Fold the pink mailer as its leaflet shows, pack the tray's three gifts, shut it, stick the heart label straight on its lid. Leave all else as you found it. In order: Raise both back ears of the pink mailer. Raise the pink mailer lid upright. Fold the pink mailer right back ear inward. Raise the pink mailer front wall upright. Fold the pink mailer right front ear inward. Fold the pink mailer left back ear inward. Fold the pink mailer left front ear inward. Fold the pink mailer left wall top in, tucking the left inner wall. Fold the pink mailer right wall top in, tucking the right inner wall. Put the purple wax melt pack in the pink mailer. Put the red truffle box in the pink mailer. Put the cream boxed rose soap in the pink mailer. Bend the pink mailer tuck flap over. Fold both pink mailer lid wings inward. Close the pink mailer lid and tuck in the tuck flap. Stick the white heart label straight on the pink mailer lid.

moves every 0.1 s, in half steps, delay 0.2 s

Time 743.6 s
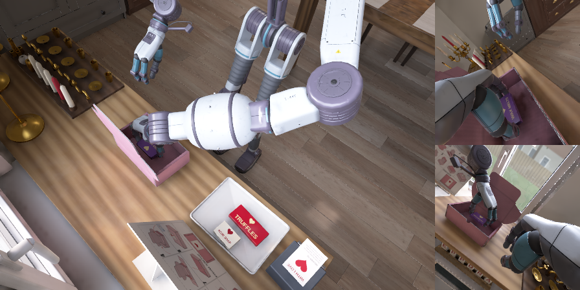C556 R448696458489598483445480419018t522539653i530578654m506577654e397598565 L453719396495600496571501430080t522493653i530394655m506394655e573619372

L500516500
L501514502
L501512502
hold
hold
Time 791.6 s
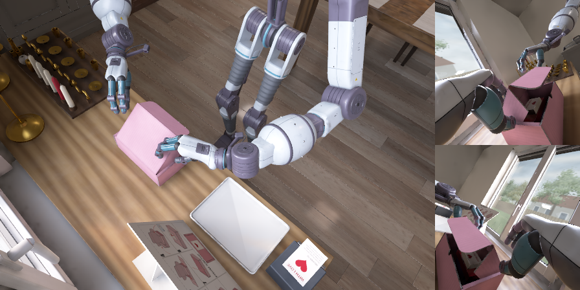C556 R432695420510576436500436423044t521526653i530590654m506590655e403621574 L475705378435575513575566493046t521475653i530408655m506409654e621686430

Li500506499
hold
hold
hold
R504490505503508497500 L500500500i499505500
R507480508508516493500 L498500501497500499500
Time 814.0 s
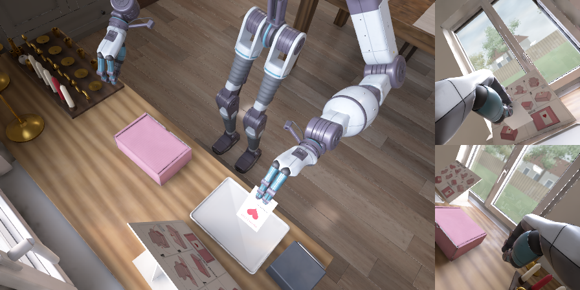C556 R419691448488594468467466412000t521549653i530564654m506563654e398590582 L543682336452567444544574551000t521451653i530436655m506435654e662678459

Le526472476
Le521476480
hold
hold
hold
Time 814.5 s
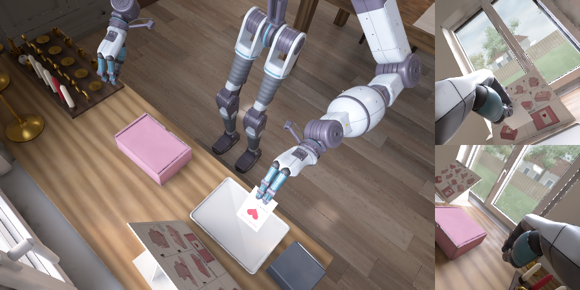C556 R419691448488594468467466412000t521549653i530564654m506563654e398590582 L543682336452567444544574551000t521451653i530436655m506435654e669671453

hold
hold
Le506492494
Le515480482
Le521472476
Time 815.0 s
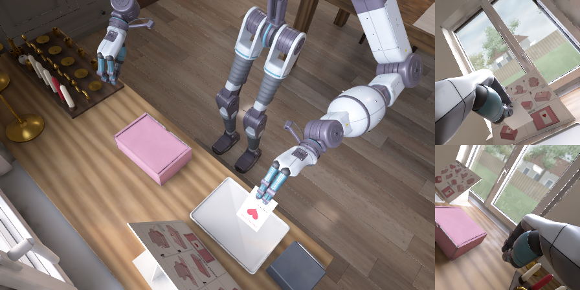C556 R419691448488594468467466412000t521549653i530564654m506563654e398590582 L543682336452567444544574551000t521451653i530436655m506435654e669670453

L500502500e521470474
Le520468472
Le521464469
Le522460467
Le522458465
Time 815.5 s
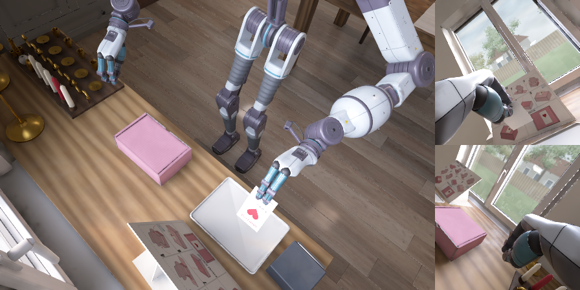C556 R419691448488594468467466412000t521549653i530564654m506563654e398590582 L543682336452567444544574551000t521451653i530436655m506435654e674664447

Le521454461
Lt502489496e522448459
Le520442453
Le518438449
Le517430444
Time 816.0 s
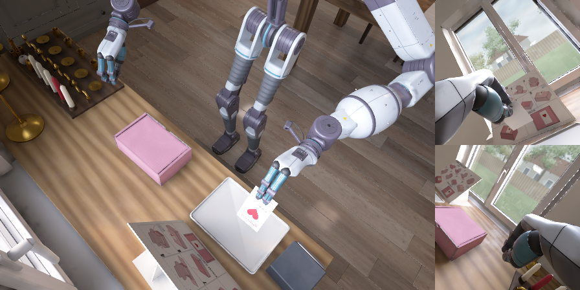C556 R419691448488594468467466412000t521549653i530564654m506563654e398590582 L543682336452567444544574551000t521451653i530436655m506435654e679653438

Le512430443
hold
hold
hold
Le501494496
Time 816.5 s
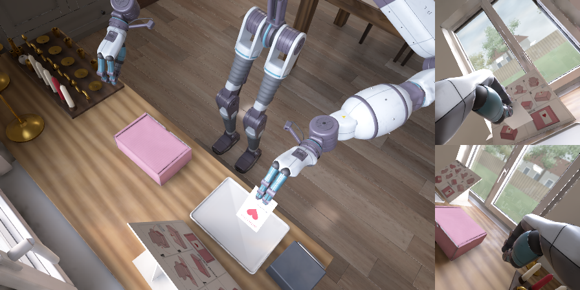C556 R419691448488594468467466412000t521549653i530564654m506563654e398590582 L543682336452567444544574551000t521451652i530436655m506435654e683638426

hold
L492500507
L469498526499498503500
L443496545497498503500e476536498
L424502562495500504500e462556500
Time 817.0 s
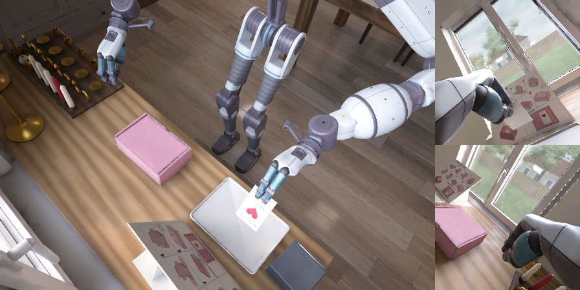C556 R419691448488594468467466412000t521549653i530564654m506563654e398590582 L542682337452567444544574551000t521451652i530436655m506435654e683637426

L414504570493502504500e451574511
L411510573494500506500e443590524
L410506571492500507500e436592528
L411510573494500506500e431592534
L411510573492502507500e429590539
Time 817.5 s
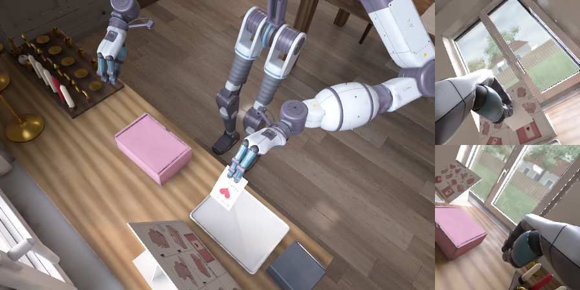C556 R419691448488594468467466412000t521549653i530564654m506563654e398590582 L522683354449562440540579547000t521451652i530436655m506435654e672653428

L411506573492502509500e425584545
R499498490501496502500 L411510573492502507500e423580548
R498492465505486502500e495498474 L411508573492500507500e420574549
R500496439511472502500 L413514572492500507500e418568549
R500494420515460506500 L411508569492502509500e417560548
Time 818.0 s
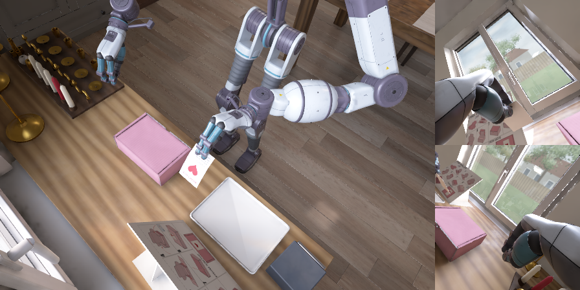C556 R419690447488594468468466412000t521549653i530564654m506563654e398589581 L500684371446555436536584542000t521451652i530436655m506435654e653676438

R500498415518452509500 L411510569492502509500e417554548
R501502417518450511500 L411512569492502507500e416548544
R500496420517450511500 L412510570494500506500e415540542
R500498420515450514500 L413510572494500506500e416534539
R500498420513454514500 L416510569496502506500e421528536
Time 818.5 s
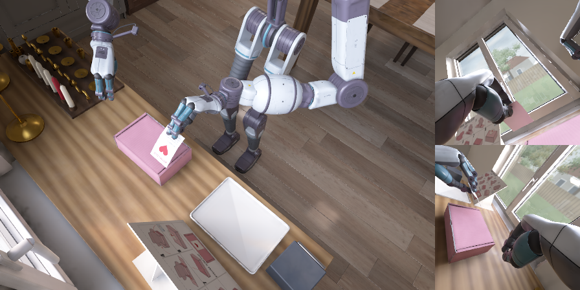C556 R419691427492597478508478403000t521549653i530564654m506563654e396576556 L475687391443545432530589534000t521451652i530436655m506435654e631692451

R501508428510462511500 L426520561497502503500e432522530
R502508444507474508500 L445518544
R501506472 L472512522498502501500m500505497
L492502507
hold
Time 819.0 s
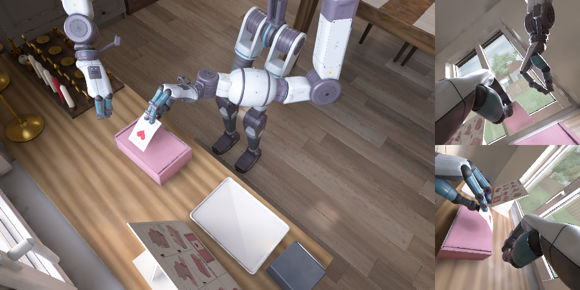C556 R419692410489598484541489409000t521549653i530564654m506563654e402561523 L456691406441541430527591531000t521451652i530436655m506435654e612699460

hold
hold
hold
R500502500 L501502497
L501500497
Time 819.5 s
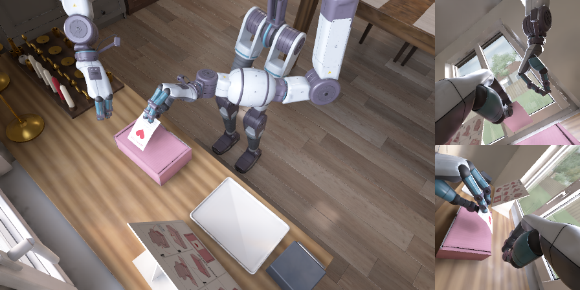C556 R419692410489598484541489409000t521549653i530564654m506563654e403561521 L456691406441541431527591531000t521452652i530436655m506435653e611699460

hold
hold
hold
R524518479 L492524503
R551534457 L487546505501502502500
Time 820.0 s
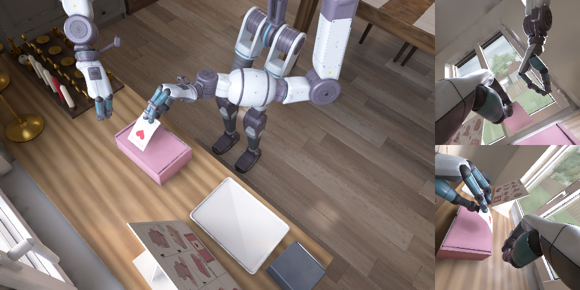C556 R419692410489598484541489409000t521549653i530564654m506563654e403561521 L456691406441541431527591531000t521452652i530436655m506435653e611699460

R567542443 L488548502
R563530444 L492528494
R551520457 L499518498
R539518472 L507520508
R529514479 L508522512
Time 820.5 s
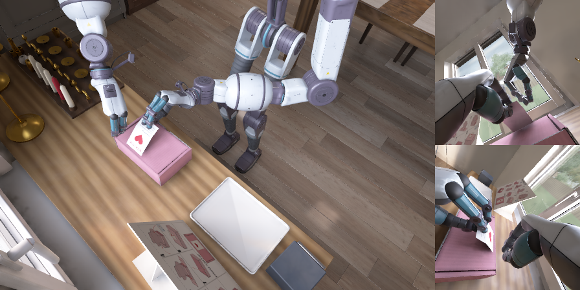C556 R432699399489598484541490409000t521549653i530564654m506563654e406567510 L454699406440540431526592531000t521452652i530436655m506435653e609699459

R527516480 L506522511
R524522479 L507528508
R522532484 L507532508
R513536494 L506524504
R503532497
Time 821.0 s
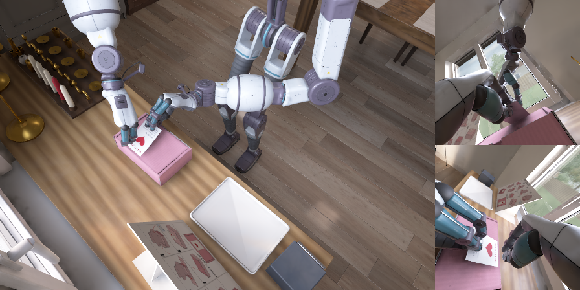C556 R439704393489598484541490409000t521549653i530564654m506563654e409572503 L456706408440540431526591531000t521452652i530436655m506435653e611699460

R498524501
R501520502
R500516500
R500514500 L500500500
Rt502512496i499491497m500497498 Lt503488496m500503498
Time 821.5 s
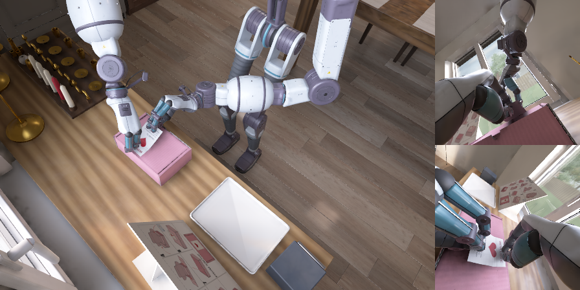C556 R441711393489598484541489409000t521550652i530564654m506563654e409580501 L456707409440540431526591531000t521452652i530436655m506435653e611699460

R498512501t504522492i499485494m500493496
Rt504527489i499481492m501492496
Rm501493496
Lt502491498i500507498m500503499
Lt501497499i500502499m500501499
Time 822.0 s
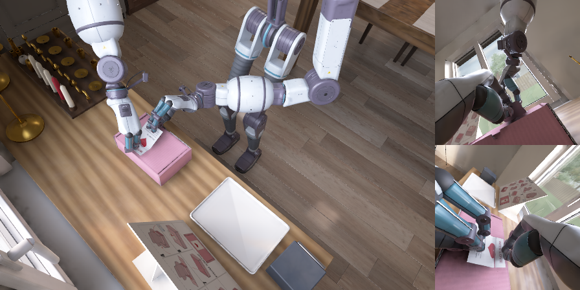C556 R441711392489598483541489409000t520553652i531563654m506561653e409581501 L456708409440541431526591531000t522452652i530436655m506435653e611699460

Lt500501500i500499500m500499500
hold
Lt500501500i500499500m500499500
Lt500501500i500499500m500498500
Rt504519493i498487494m500496498 Lt500503500i500497500m500497500
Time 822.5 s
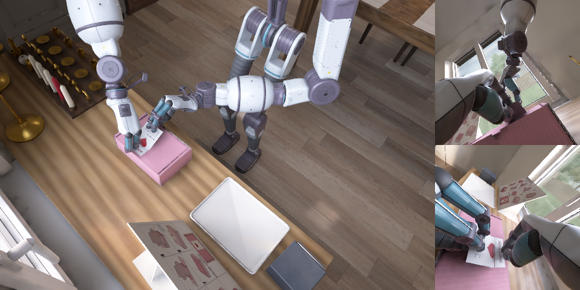C556 R440711392489598483541489409000t520553652i531562654m507561653e409581502 L456708409440541431526591531000t521453653i530435655m506434653e611699460

Rt502511495i499492496m499499499 Lt500508500i500491500m500492501
Rt501504498i499497498m499501500 Lt500510500i500490500m500492501
Lt500510500
Rt503515494i499489495m500497498
Rt504525489i499483492m501493496 Lt500504500m500499500
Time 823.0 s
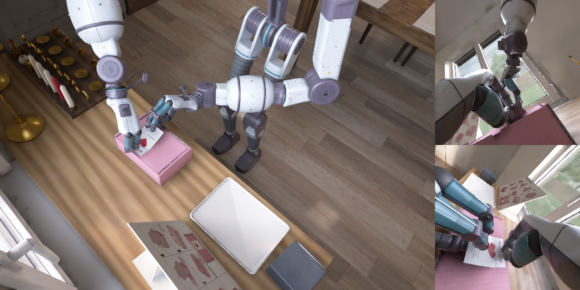C556 R441711392489598483541489409000t520552652i531563654m506562653e409581502 L456708409440540431526591531016t521462653i530426655m506426654e611699460

Lm500499500
Rt504524490i496483493 Lt500501500
Ri493489495m501493497 Lt500500501
Lt500499501
Ri497487493 Lt500498500
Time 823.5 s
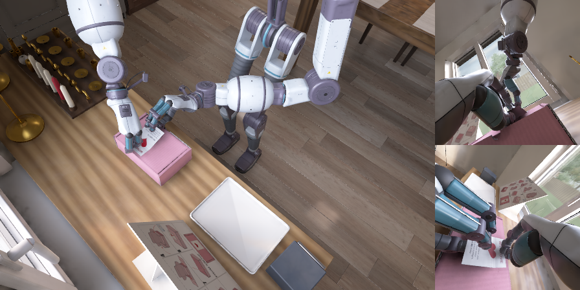C556 R441711393489598483541489409000t519557650i533557652m506563653e409581502 L456707409440541431526591531022t521466653i530424655m506424654e611699460

Lt500497500
Rt506517493i500489495m500493497 Lt500497500
Rt507510496i503493498m500495498
Rt505502499i502498500m500498499 L498502501t500498500
Rt503494501i500504502m500500501
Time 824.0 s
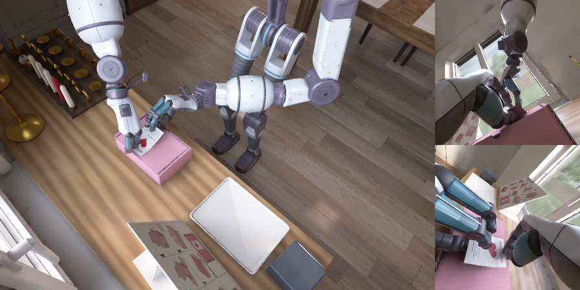C556 R440711392489598483541489409000t517557650i530559653m505564654e409581501 L456707409440540431526591531019t521463653i530424655m506424654e611699460

Rt502493501i500506502m500501501
Rt502494501i501506502m500502501
Rt502495501 L497500499
Rt502495501i502506502 Lt501500500
L500500500
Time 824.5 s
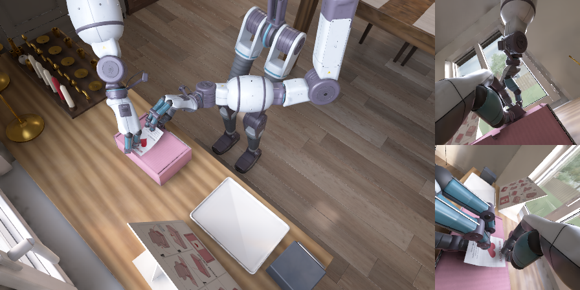C556 R440711392489598483541489409000t516553650i531559653m505566655e409581502 L456707409440540431526591531018t521462653i530424655m506424654e611699460

Ri502507503 L504500507
Rm500499499 L510500511
Ri501506502 L514498516t502499499
Rm500498499 L518496521
Rm501499500 L530496538
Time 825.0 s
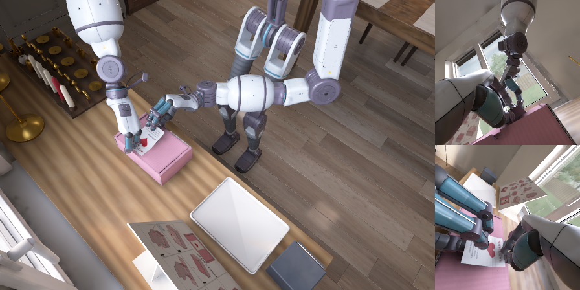C556 R441711393489598483541489409000t517549651i532559654m505566655e409581502 L457708410440540431526591531020t521464654i530424655m506424654e612699460

Rm501499500 L545502557501500497500
L553528562509498490500t500498499
Rt502510497i500499499m500496498 L544554548516498486500
Rt503521492i500491496m501493496 L520564521516498486500t499500500
Rt504525489i500487494m501491495 L496556495513500489500
